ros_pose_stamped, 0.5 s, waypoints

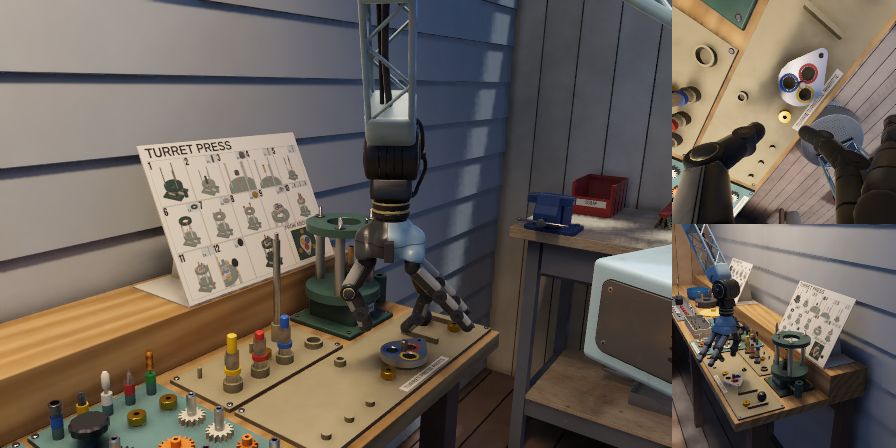R 653 84 101, -1 -2 -100, -58 -81 2, 45, tips 0 -38 176, 30 125 157, 0 30 178, -30 125 157. Camera -99 604 488, 85 -47 -24, -48 -88 2
pose: {position: {x: 0.6529, y: 0.0841, z: 0.1014}, orientation: {x: 0.952, y: -0.305, z: 0.000, w: 0.009}}
gripper: {position: 0.0449}
thumb: {thumb_x: 0.0000, thumb_y: -0.0379, thumb_z: 0.1765}
index: {index_x: 0.0303, index_y: 0.1247, index_z: 0.1568}
middle: {middle_x: 0.0000, middle_y: 0.0303, middle_z: 0.1782}
ring: {ring_x: -0.0303, ring_y: 0.1247, ring_z: 0.1570}

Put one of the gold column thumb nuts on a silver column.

pose: {position: {x: 0.6433, y: 0.0856, z: 0.0613}, orientation: {x: 0.956, y: -0.292, z: -0.001, w: 0.010}}
gripper: {position: 0.0386}
thumb: {thumb_x: 0.0000, thumb_y: -0.0319, thumb_z: 0.1753}
index: {index_x: 0.0303, index_y: 0.1252, index_z: 0.1565}
middle: {middle_x: 0.0000, middle_y: 0.0292, middle_z: 0.1782}
ring: {ring_x: -0.0303, ring_y: 0.1259, ring_z: 0.1564}
